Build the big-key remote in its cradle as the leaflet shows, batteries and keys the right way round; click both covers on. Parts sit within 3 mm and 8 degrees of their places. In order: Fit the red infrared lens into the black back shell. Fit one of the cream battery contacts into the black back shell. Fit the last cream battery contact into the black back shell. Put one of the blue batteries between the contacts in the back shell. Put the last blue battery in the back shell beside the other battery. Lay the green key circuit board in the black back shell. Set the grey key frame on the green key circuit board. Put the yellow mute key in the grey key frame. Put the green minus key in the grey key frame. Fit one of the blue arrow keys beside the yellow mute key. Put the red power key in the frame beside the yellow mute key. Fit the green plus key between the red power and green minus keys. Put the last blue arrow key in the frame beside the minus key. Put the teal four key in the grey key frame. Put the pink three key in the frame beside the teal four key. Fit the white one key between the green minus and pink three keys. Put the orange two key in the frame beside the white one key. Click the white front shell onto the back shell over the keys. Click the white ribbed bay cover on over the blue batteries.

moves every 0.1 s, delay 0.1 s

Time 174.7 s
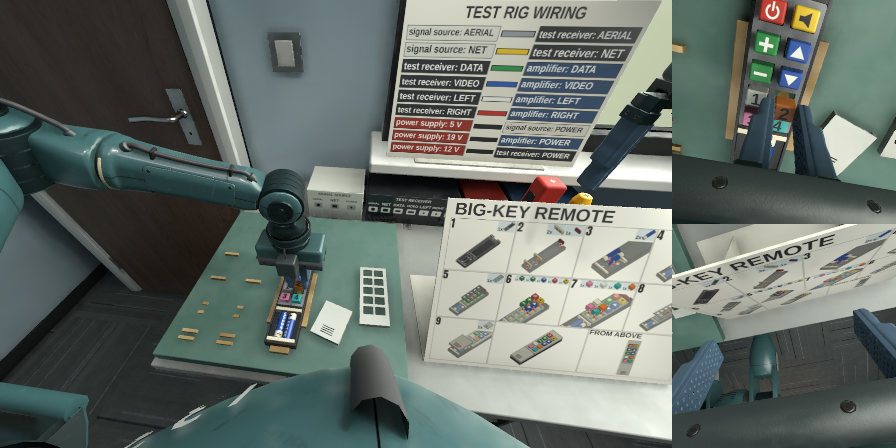C544 R588540307500600500599500487110e628515252 L481606320499600500599501489017e411528311

L500504500
L500505500
L500504500
hold
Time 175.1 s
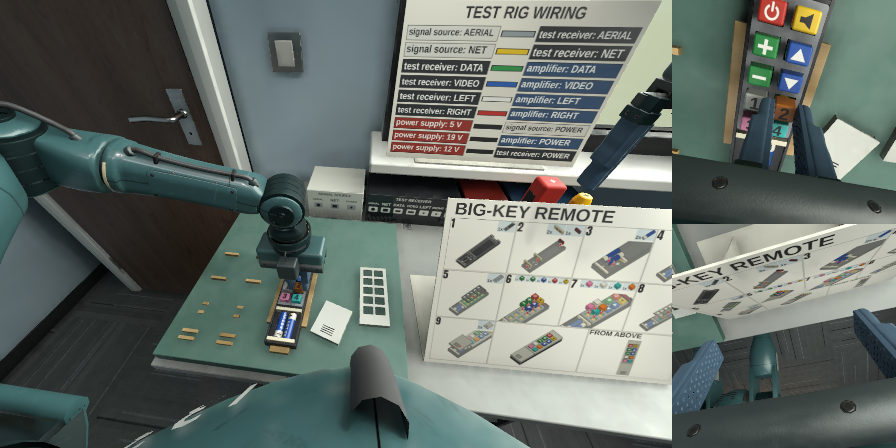C544 R588540307500600500599500487110e628515252 L481608320499600500599501489017e411529311

hold
L500500500500500500510
L500500500500500500507
hold
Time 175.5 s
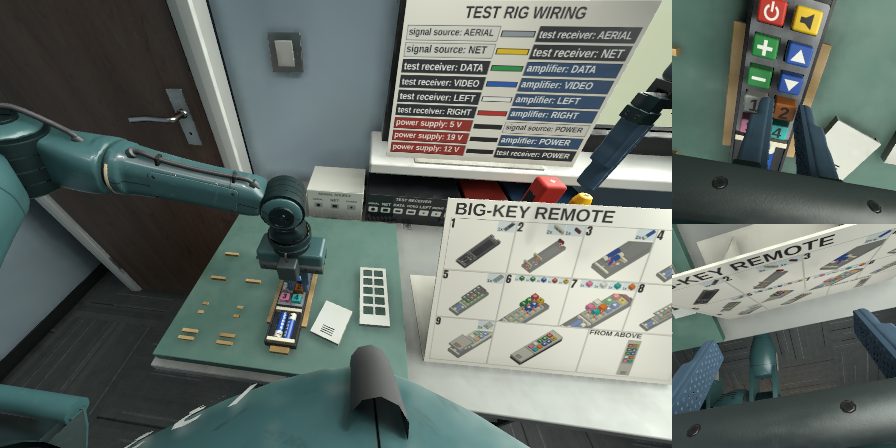C544 R588540307500600500599500487110e628515252 L481609320499600500599501489023e411530311

hold
L500499500
L500493500
L500488500e498490498
L500486500
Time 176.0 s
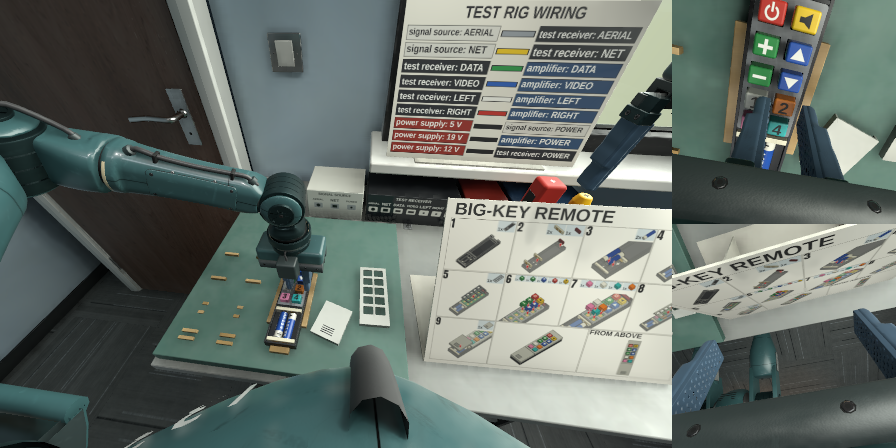C544 R588540307500600500599500487110e628515252 L481606320499600500599501489024e411529311

L500486500
L500491500
hold
hold
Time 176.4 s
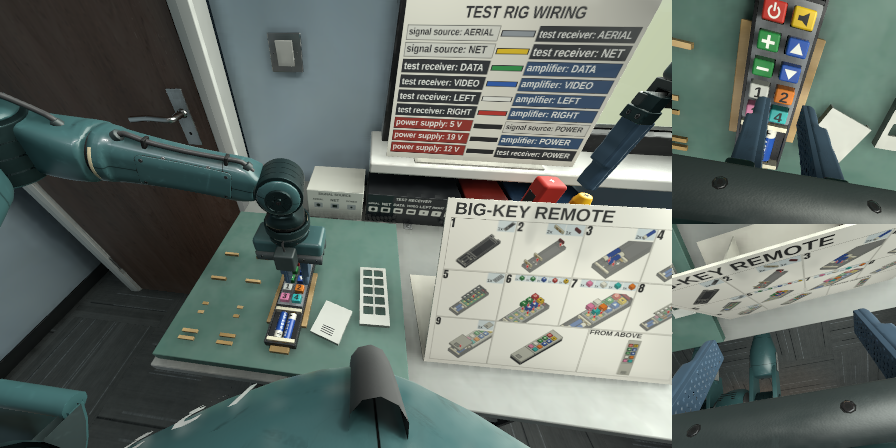C544 R588540308500600500599500487110e628515252 L481602320499600500599501489024e410526310

L515495500500500500540
L531492500500499500540
L545495500500499500540
L554501501500499500533e554502516
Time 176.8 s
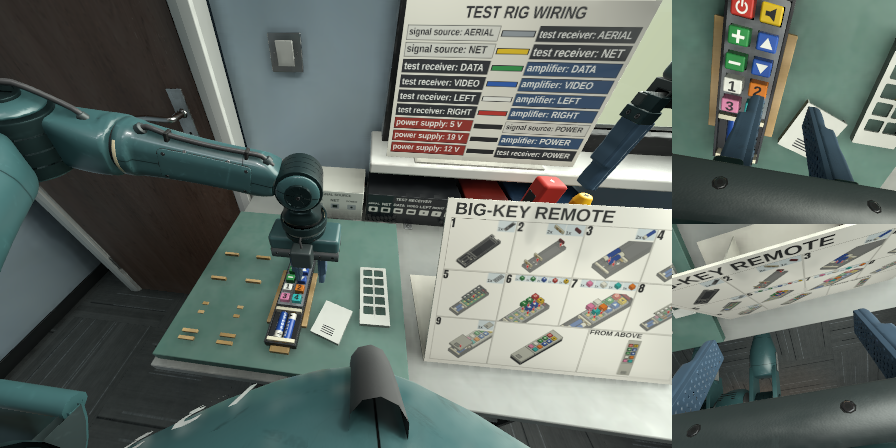C544 R588540308500600500599500487110e628515252 L493600320499600500599501490043e421525314

L557509500500498500500e558505513
L555515500500498500500e556509508
L544517500
L530517500
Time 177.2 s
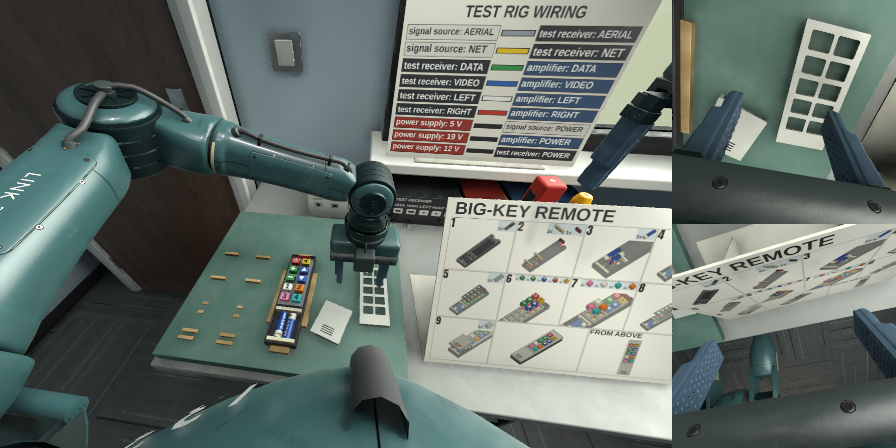C544 R588539308500600500599500487110e628515252 L514604320498600499600502492067e440527318

L515511501500499499500
hold
hold
L500500500
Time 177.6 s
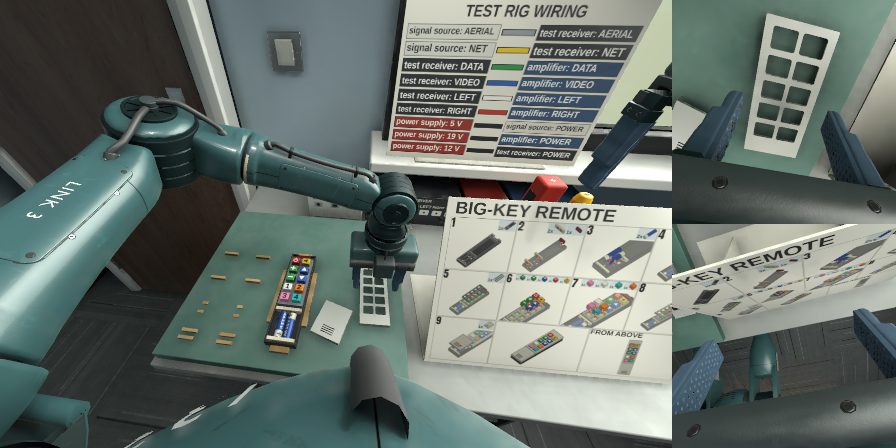C544 R588539308500600500599500487110e628515252 L520608320499600499600501493067e449531319

hold
hold
L500508499501500500500
L500515499
L500516499
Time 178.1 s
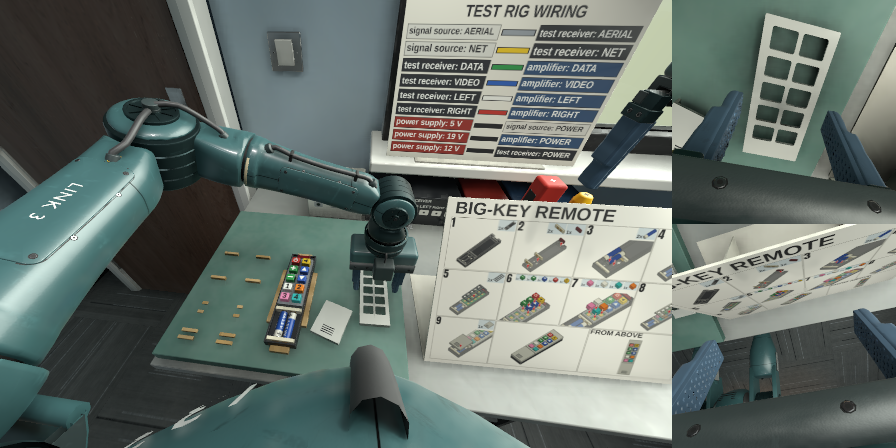C544 R588539308500600500599500487110e628515252 L520611320499600500600501493067e449532319

L500513500
L500509500
L500506500
hold
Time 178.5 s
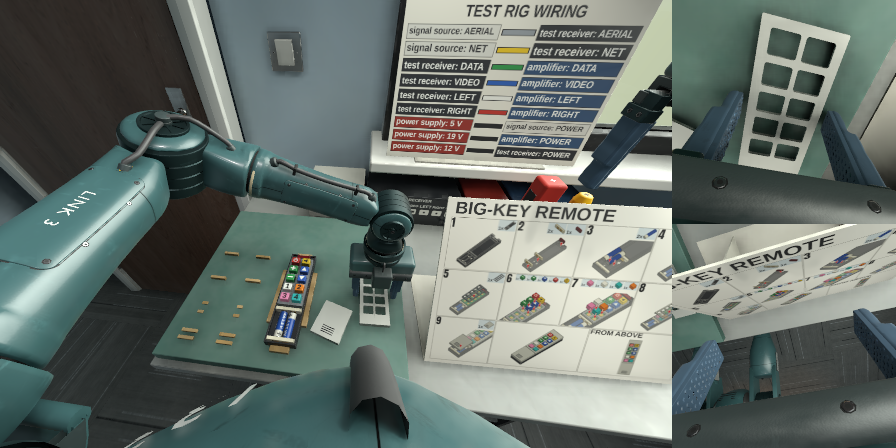C544 R588539308500600500599500487110e628515252 L520615320499600500600501493067e450535319

L500501500500500500482
hold
hold
hold
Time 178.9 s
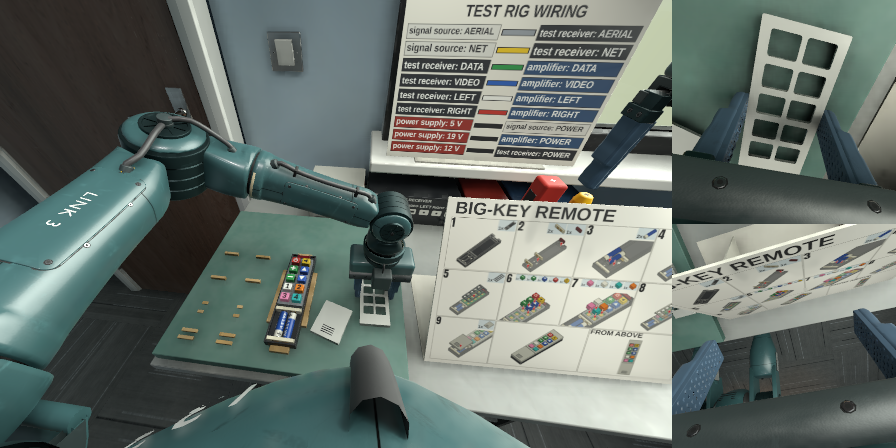C544 R588539308500600500599500487110e628515252 L520615320499600500600501493058e450535319

L500498500
L500492500
L499485500
L499480500
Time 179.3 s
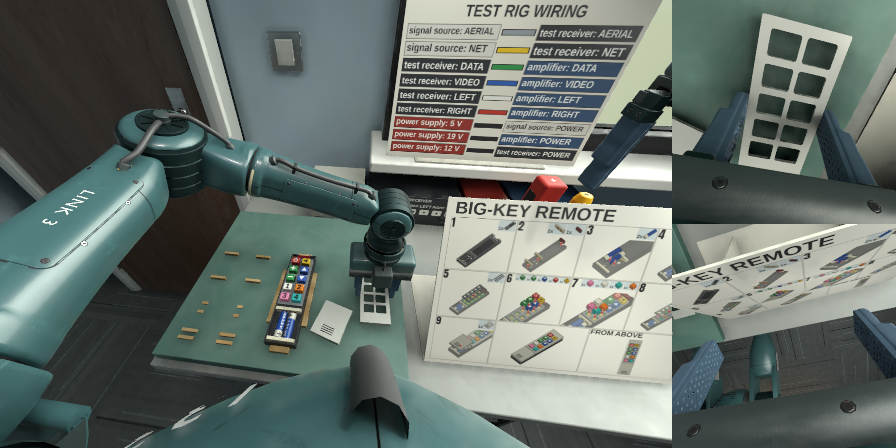C544 R588539307500600500599500487110e628515252 L520613320499600500600501493058e450534319

L499478500500502500500
L495483501500512500500e495487499
L490489502500524500500
L485491503499535500500
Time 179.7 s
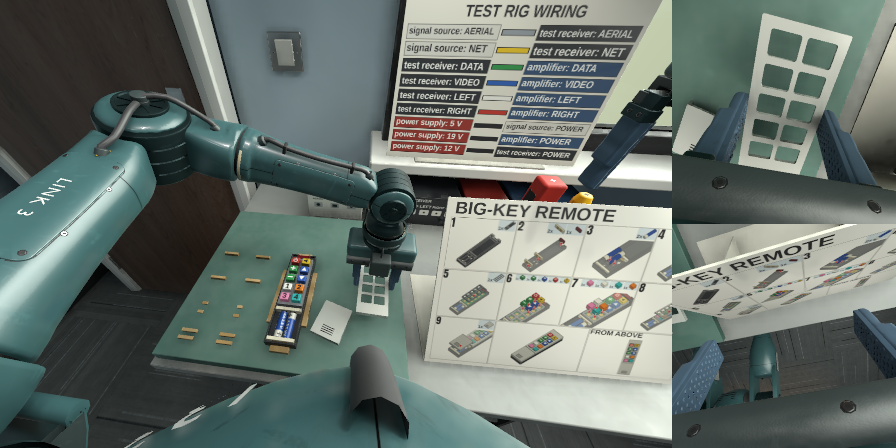C544 R588539308500600500599500487110e628515252 L518605320499600501598501480058e447529318

L481492504499542500500
L479494504500545500500e479497499
L479496503500546501500e479495498
L480496504500546501500
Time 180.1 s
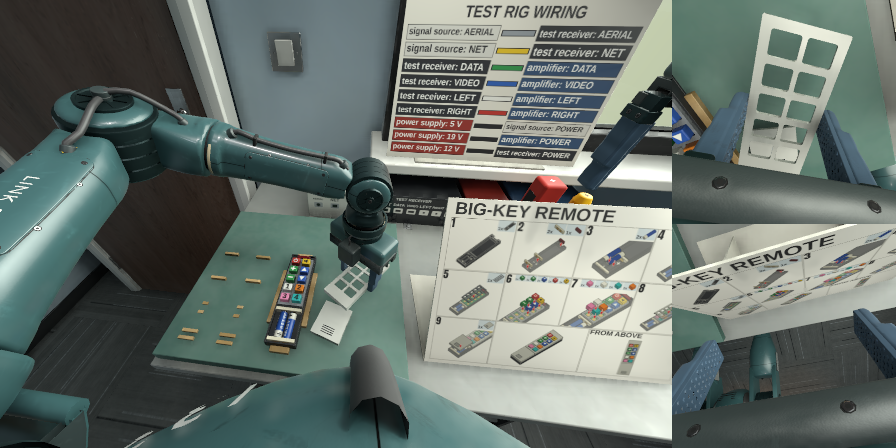C544 R588540307500600500599500487110e628515252 L510602322500600500567500426058e439529318

L480497504500546500500
L480498504500547500500
L479499504500546501500e482500497
L479500504500546501500e482498496
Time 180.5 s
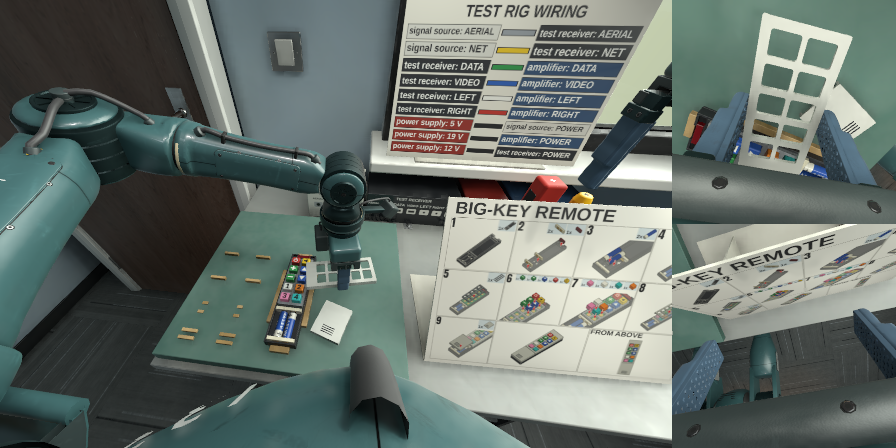C544 R588539308500600500599500487110e628515252 L501601323499600500502500400058e430529317

L480501503499546500500e481500495
L480502503499547500500e482503495
L480502504500546500500e480501494
L479503504500546500500
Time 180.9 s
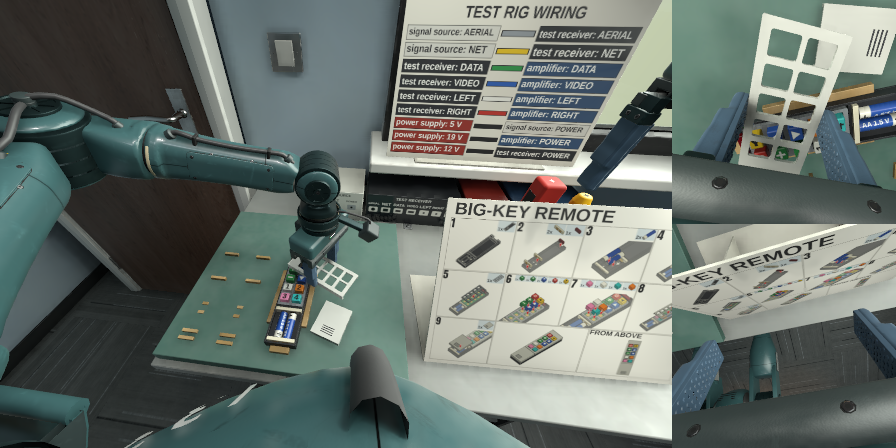C544 R588540307500600500599500487110e628516252 L492602325499600500437499422058e421529315

L480504504500546501500
L480506504500546501500
L480507504500544500500e483504493
L485507503500534500500e486500494
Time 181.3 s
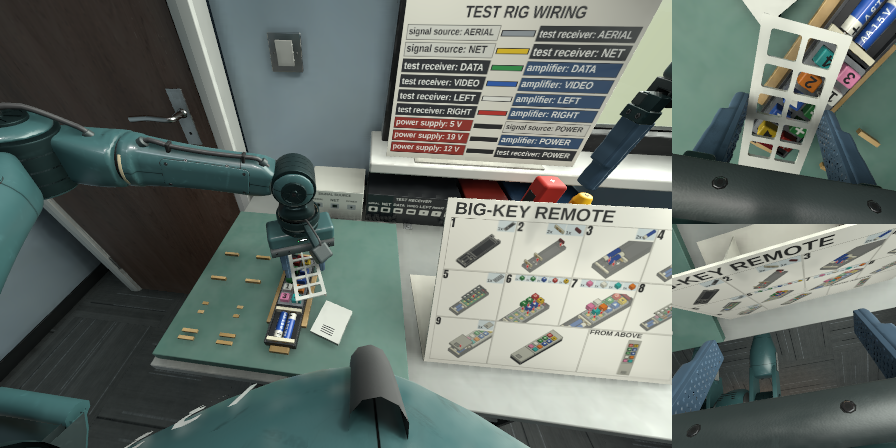C544 R588540308500600500599500487110e628515252 L483604326499600500402499480058e413531312

L490507502500524500500
L495504501500513500500
L498502500500505500500
hold
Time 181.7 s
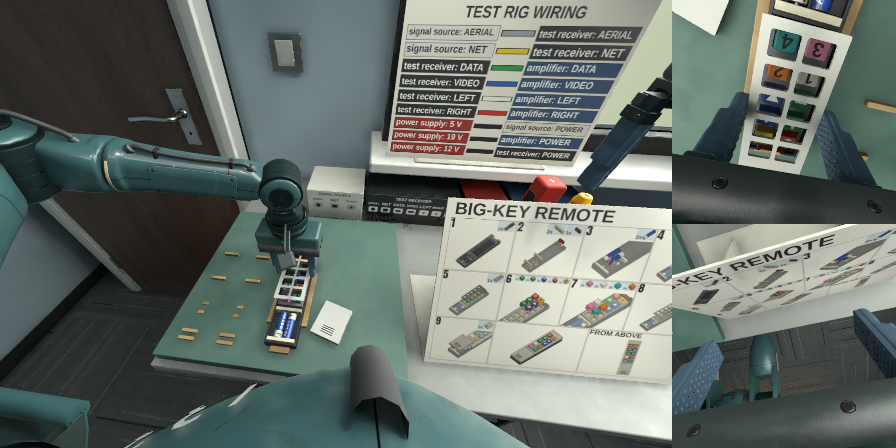C544 R588540307500600500599500487110e628515252 L479606327499600500401499511058e409532310

L500500500
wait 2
L500500500
L500502500499500500500
L500503500
L500504500
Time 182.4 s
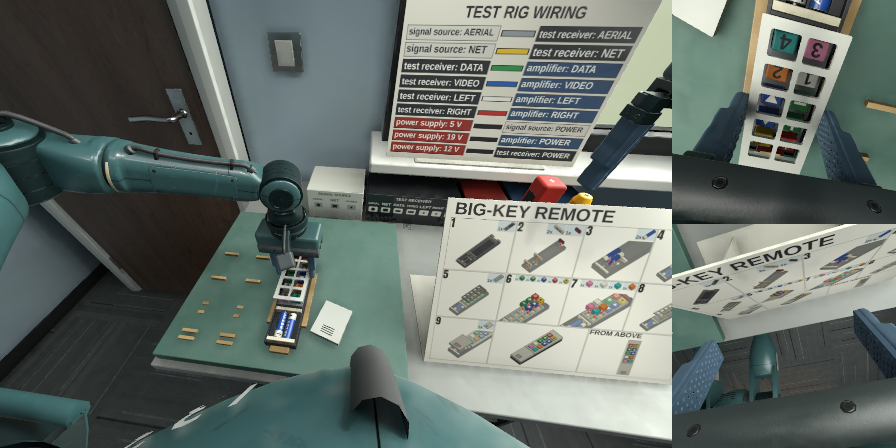C544 R588540308500600500599500487110e628515252 L479607327499600500401499512058e409532310

L500505500
L500505500
L500505500
L500505500
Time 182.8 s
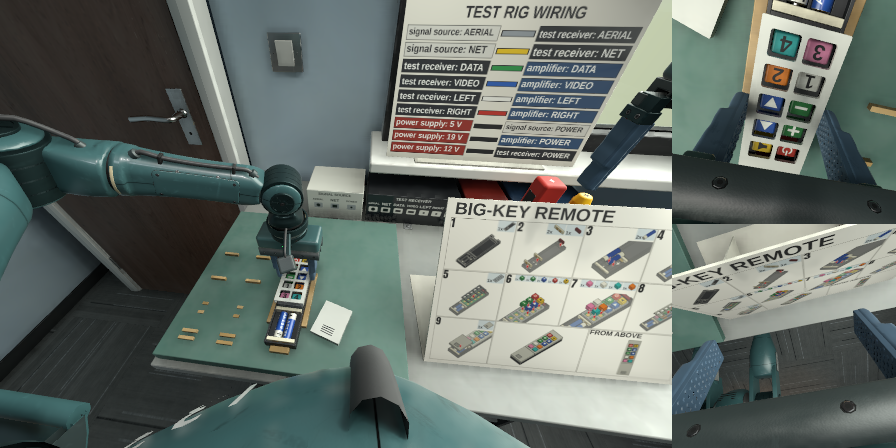C544 R588540308500600500599500487110e628515252 L479609327499600500401499511058e409533311

L500505500
L500505500
L500505500
L500505500
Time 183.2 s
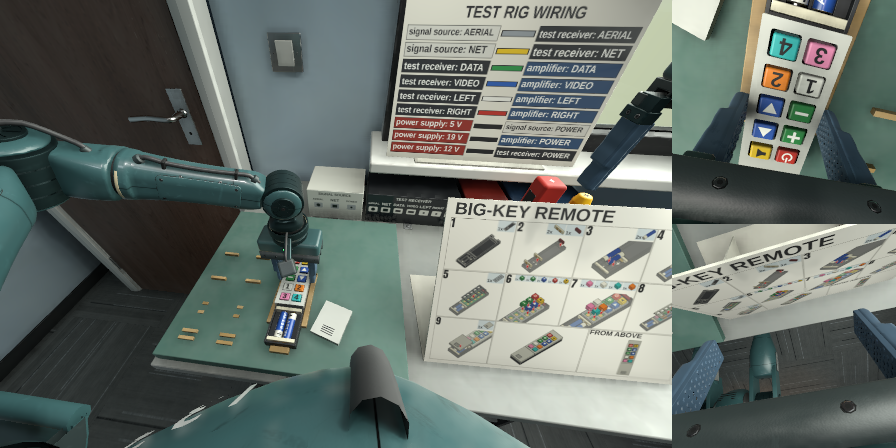C544 R588540308500600500599500487110e628515252 L479611327499600499401499511058e410534311

L500506500
L500508500
L500510500
L500512500
L500513500
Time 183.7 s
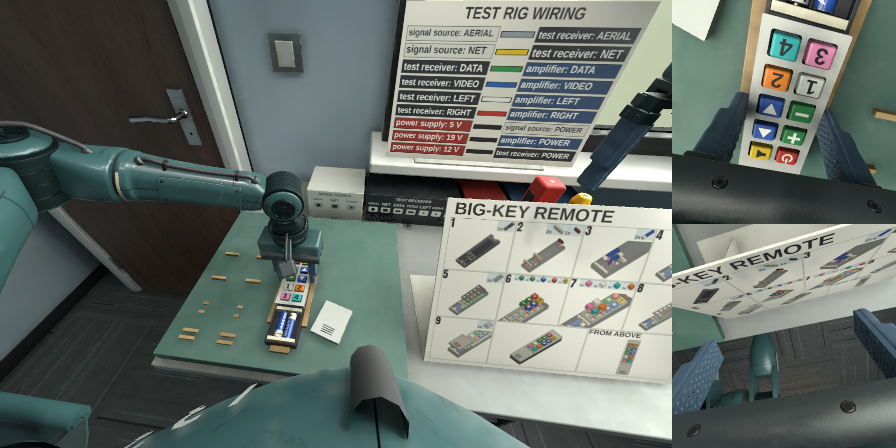C544 R588540308500600500599500487110e628515253 L479611327499600500401499511058e410535311

L500515500
L500516500
L500501501
hold
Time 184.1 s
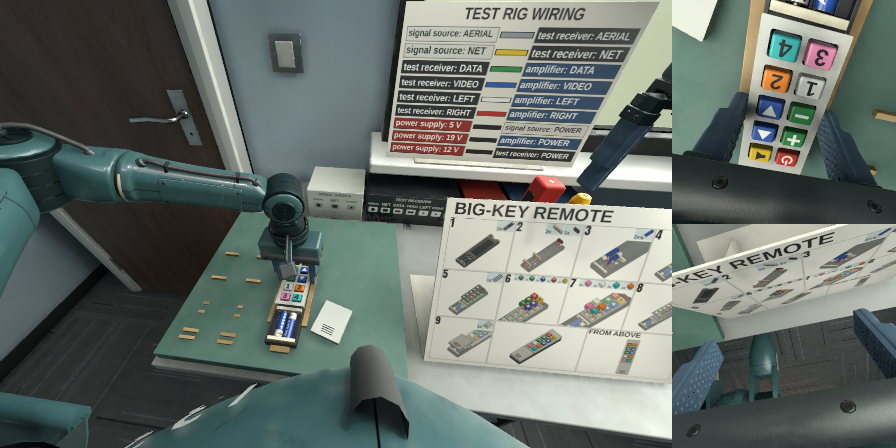C544 R588540308500600500599500487110e628516253 L479612328499600500401499512057e410535311

hold
hold
hold
hold
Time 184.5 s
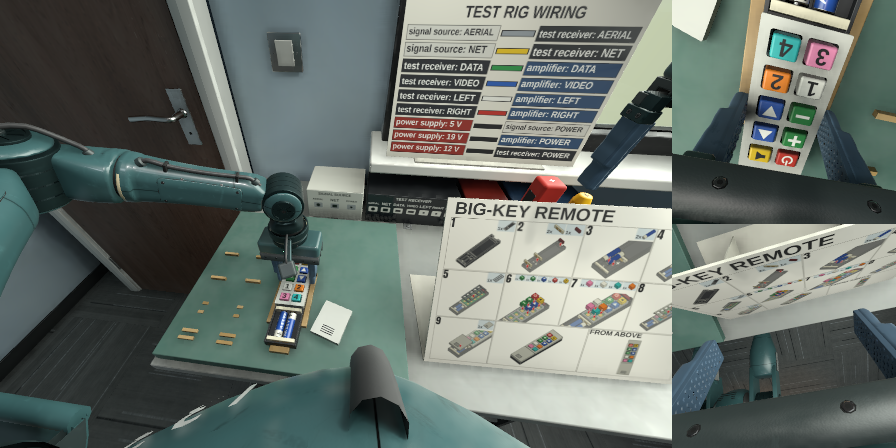C544 R588540308500600500599500487110e628515252 L479612327499600500401499511058e410535311

L501497500
L501496500
hold
L501498500500500499500
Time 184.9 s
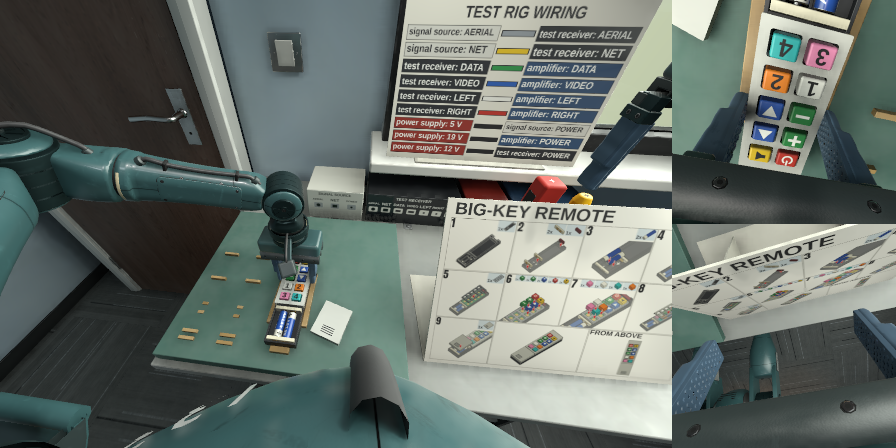C544 R588540307500600500599500487110e628515252 L479611327499600500401499512058e410535311

hold
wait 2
L501501500
L501503500
hold
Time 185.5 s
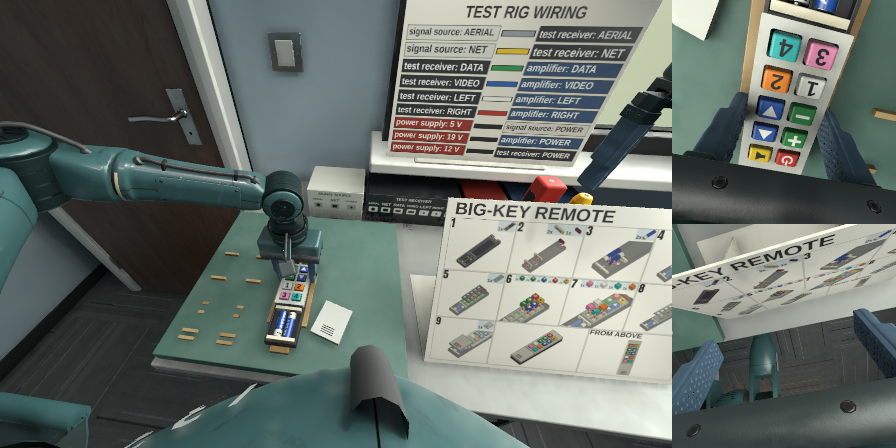C544 R588540308500600500599500487110e628515252 L479611327499600500401499512058e410535311

L501501500500500500510
L501500500500500500506
hold
hold
